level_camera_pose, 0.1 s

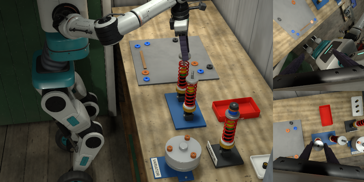R 193 871 1342, 18 98 -3, -15 0 -99, 49. L -125 657 1784, -22 91 -36, -36 -42 -83, 128. Base. Camera 1124, 0 62 78, 100 1 0
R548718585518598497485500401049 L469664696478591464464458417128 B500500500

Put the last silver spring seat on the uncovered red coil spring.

R548722585518598498485500401039
